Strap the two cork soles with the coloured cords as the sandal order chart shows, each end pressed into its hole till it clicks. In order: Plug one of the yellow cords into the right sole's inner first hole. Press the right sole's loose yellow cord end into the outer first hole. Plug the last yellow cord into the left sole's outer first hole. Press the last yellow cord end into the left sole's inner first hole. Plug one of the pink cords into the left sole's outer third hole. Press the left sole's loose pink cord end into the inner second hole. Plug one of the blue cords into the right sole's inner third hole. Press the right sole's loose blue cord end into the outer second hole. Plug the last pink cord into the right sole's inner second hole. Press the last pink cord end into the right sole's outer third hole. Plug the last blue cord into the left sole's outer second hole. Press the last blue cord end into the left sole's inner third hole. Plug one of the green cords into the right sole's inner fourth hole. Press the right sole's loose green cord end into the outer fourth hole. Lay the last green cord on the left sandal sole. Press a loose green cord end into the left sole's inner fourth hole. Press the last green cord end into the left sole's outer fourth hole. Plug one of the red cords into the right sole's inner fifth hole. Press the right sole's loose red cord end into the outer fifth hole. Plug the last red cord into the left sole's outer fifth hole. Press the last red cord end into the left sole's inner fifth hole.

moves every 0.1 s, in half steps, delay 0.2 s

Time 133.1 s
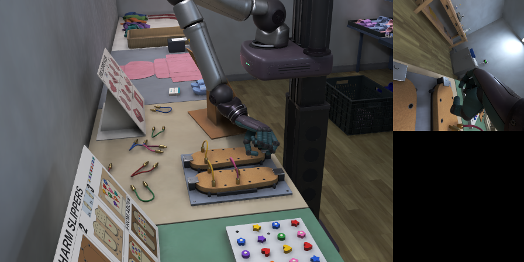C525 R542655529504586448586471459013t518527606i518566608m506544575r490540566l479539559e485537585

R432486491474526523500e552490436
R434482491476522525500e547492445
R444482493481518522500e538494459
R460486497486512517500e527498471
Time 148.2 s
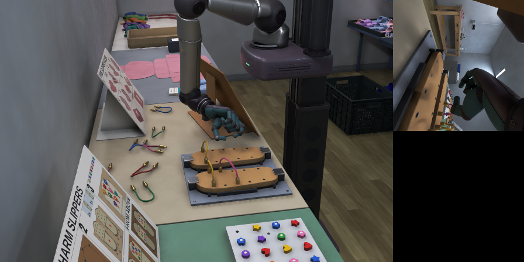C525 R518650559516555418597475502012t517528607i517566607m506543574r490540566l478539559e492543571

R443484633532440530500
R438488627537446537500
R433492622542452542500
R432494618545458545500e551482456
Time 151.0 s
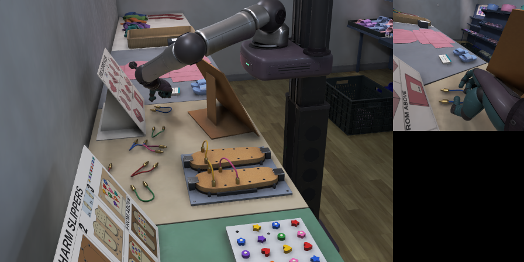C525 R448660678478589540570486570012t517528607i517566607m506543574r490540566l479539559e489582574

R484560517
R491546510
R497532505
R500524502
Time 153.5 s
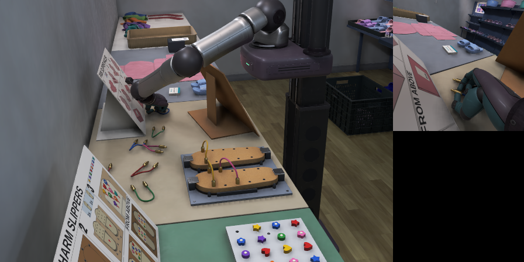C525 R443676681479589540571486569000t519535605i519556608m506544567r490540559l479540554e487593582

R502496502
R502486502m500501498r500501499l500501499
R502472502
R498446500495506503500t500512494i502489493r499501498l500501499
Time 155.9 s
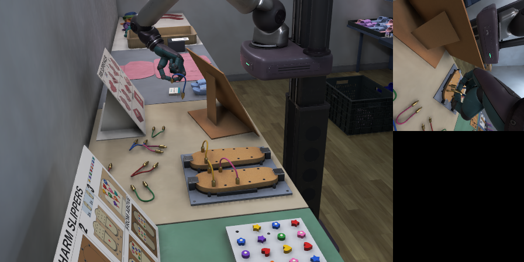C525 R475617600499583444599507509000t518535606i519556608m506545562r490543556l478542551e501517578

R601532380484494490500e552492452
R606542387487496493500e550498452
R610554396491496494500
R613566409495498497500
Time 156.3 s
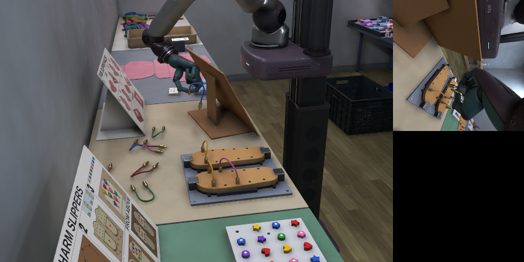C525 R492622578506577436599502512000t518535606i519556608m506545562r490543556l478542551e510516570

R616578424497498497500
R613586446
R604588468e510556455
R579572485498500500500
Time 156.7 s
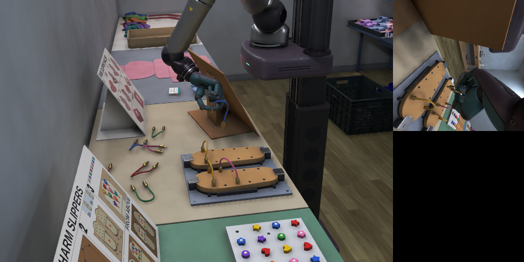C525 R509633564508575434599501513000t518535606i519556608m506545562r490543556l478542551e515518564

R548544497
hold
hold
Rt502513493i502487493
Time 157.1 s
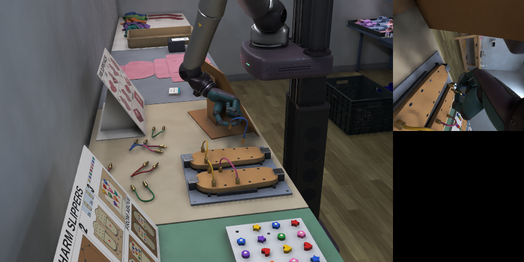C525 R521644561508574434599500513000t518536606i519556608m506545562r490543556l478542551e516526557

Rt501508496i501491496r500501499
Ri501492496
R502498502
hold
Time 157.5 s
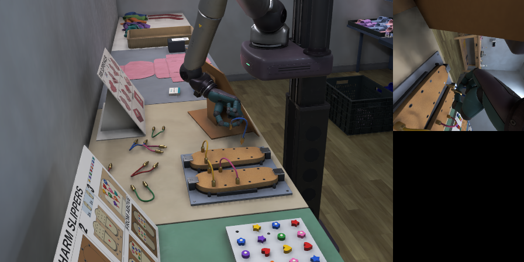C525 R521644561509574434599500513000t519535606i519556609m506545562r490543555l478542551e516526557

hold
hold
R501528496
R499556487
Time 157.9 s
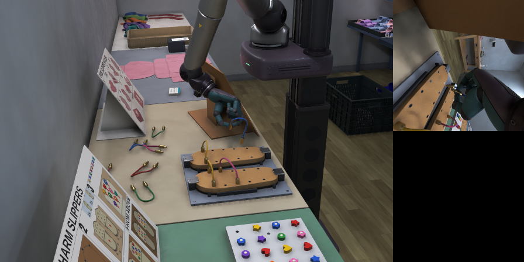C525 R521644561509574434599500513000t519535606i518556609m506545562r490544555l478542551e516526557

R496576472
R492576455
R489562434t501510495i502491495r500500501e501552478
R487544423t501512493i502489493e514536476
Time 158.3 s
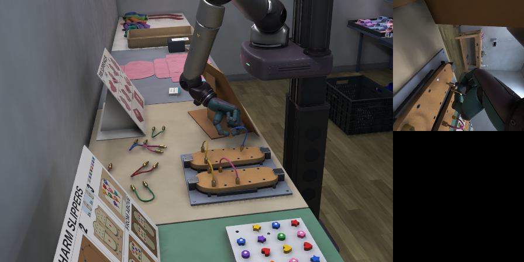C525 R520655557509574434599500513000t519535606i518556609m506545562r490544555l478542551e513535555

R489522440t502513492i503488492
Rt502515491i503486491
Rt502517490i504485490
Rt501513493i502489493r500500499
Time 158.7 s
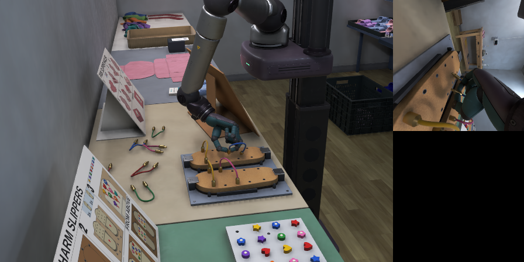C525 R519660547509574434599500513000t519535606i518556608m506545562r490544556l478542551e514540552

Rt501508496i502492496
hold
Ri497491494
hold
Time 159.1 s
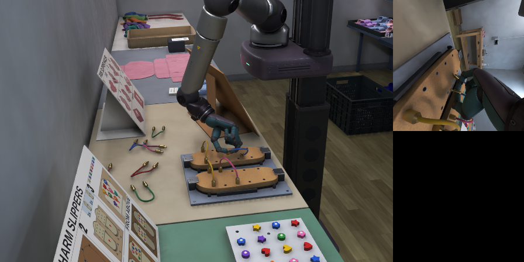C525 R518661546509574434599500513000t519535606i521556609m506545562r490543555l478542551e514540552

hold
Ri502492495
hold
R502500502494500499500
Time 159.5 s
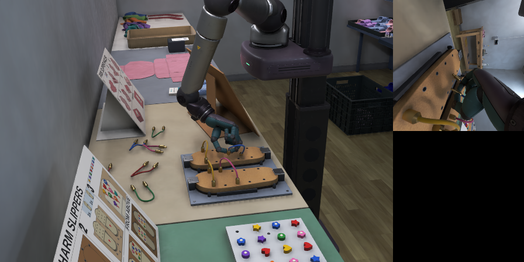C525 R518660546509574434599500513001t519535607i518556609m506545562r490543555l478542551e514540552

R500500502482500500500
R500500502469498499500
R498500502461498499500
R500502500457498498500
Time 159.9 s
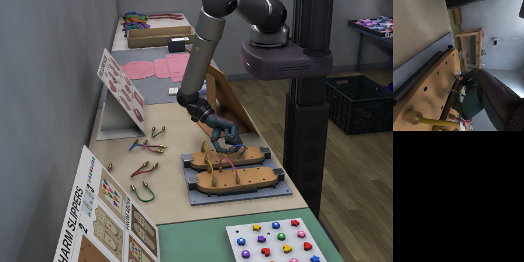C525 R518660546509569428599501513001t519535607i519556609m506545562r490543555l478542551e511541553

R500502500457500498500
R500502500457500498500
R500502502457500498500
R500506502463500500500
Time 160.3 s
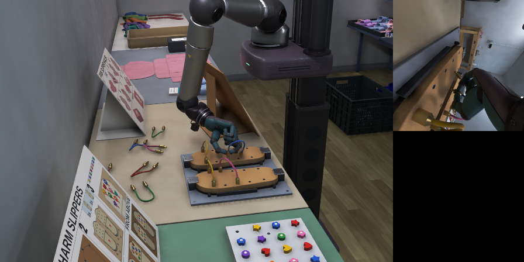C525 R518660545510549414599503514001t519535607i519556609m506545562r490543555l478542551e502548559

R502508502476500499500
R502508500
R502508502
R502506502
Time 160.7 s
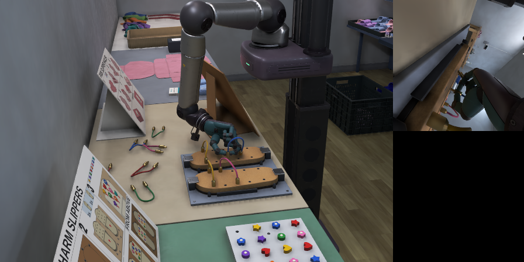C525 R518661545510534407599505513001t519535607i519556609m506545562r490543555l478542551e496555563

R501506504
hold
R499502504
R499502506t501510494i501491495
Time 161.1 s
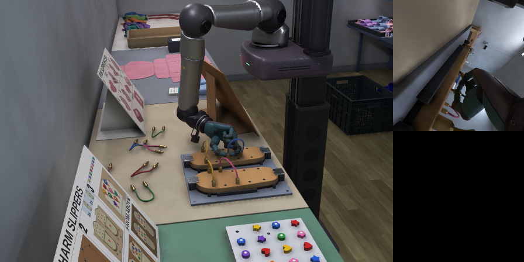C525 R518662545511534406599505513001t519535607i519556609m506545562r490543555l478542551e496556563

Rt501512493i501489493
R500504508t502514492i502488492
R500504508t502515491i502486491
Rt502517489i503485490
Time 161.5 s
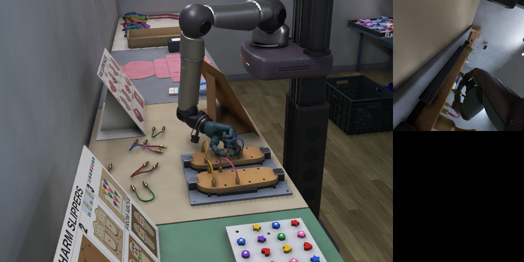C525 R517662545511534406599505513001t519535606i518556609m506545562r490543555l478542551e496557563

R501504504t503518489i504484489
R500506502t503517489e506508493
Re506508493
R501506504
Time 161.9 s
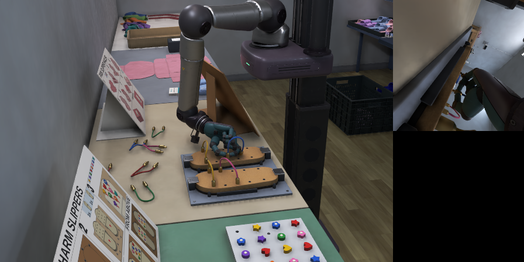C525 R517663546511534406599505513000t518536606i518556609m506545562r490543555l478542551e495557563

hold
hold
hold
hold
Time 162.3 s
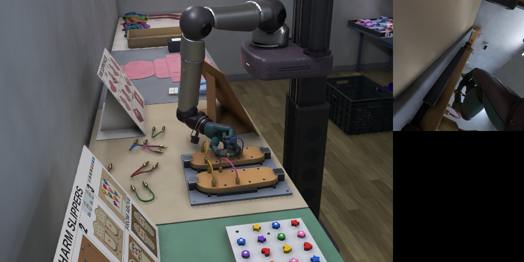C525 R517663546511534406599505513000t518535606i518556609m506545562r490543555l478542551e496558563

hold
Rt503519488i504483488
R502504502t504520487i505482487
R500504502
R499506504
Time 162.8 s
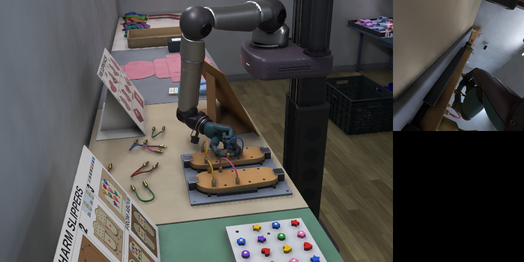C525 R517663546511534406599505513000t518536606i518556609m506545562r490543555l478542551e496558563

hold
R502506502
R501506504
hold
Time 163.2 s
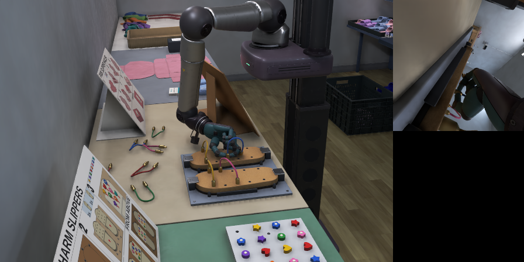C525 R517663546511534406599505513000t518536606i518556609m506545562r490543555l478542551e496558563

R501504504
R502502502t503515491i503485491
R502500500t501505497i501495497
R502498500t500499500i500501500
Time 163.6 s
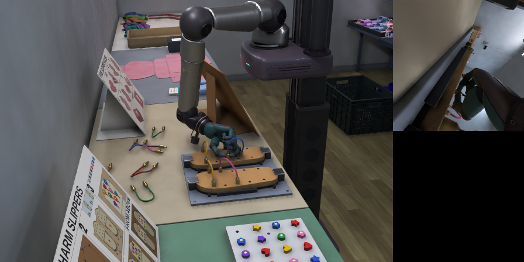C525 R517663546511534406599505513000t518536606i518556609m506545562r490543555l478542551e496558563

R503492497t500496501i499503500
R504482493t500494501i499505500
R506476493t500494501i499507499m500499505r500498504l500498503
R505474497t500498500i500505499m500499506l500499503
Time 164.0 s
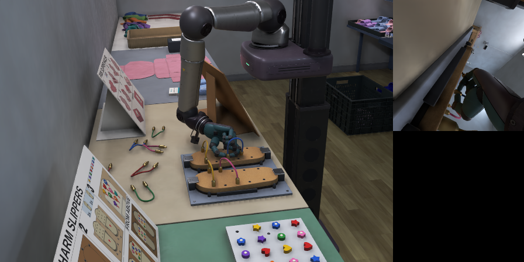C525 R517662545511534407599505513005t518532607i518559609m506545562r490543555l478542551e496557562

R502480500t500501499i500502499m500500506r500498507l501498506
Rm500500506l501499503
Ri500499500m500500505r500500502l501498504
Rt499505500i500495500m500499505r500499504l500499504
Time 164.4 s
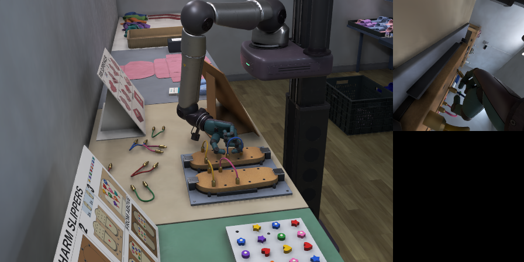C525 R518659545510534407599505513009t518530607i518563608m506545568r490541561l478540555e497554562

hold
Rt500504500i501495500
Ri500495500
Rt500501500i500495500
